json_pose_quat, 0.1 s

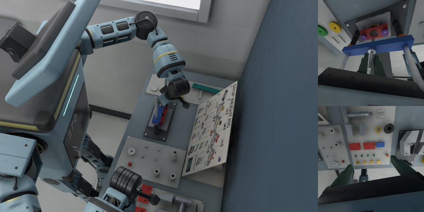R 320 -260 254, 0 0 -100, 0 -100 0, 110. L 379 253 164, -36 30 -88, -64 -76 0, 16. Base. Camera 432 -503 1182, -5 58 -81, 100 9 1
{"right": {"position": [0.320, -0.260, 0.254], "rotation": [0.000, -1.000, 0.000, 0.000], "gripper": 0.110}, "left": {"position": [0.379, 0.253, 0.164], "rotation": [0.082, -0.911, 0.333, 0.229], "gripper": 0.016}, "base": [0.000, 0.000, 0.000]}

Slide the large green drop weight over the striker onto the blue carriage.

{"left": {"position": [0.379, 0.253, 0.173]}}
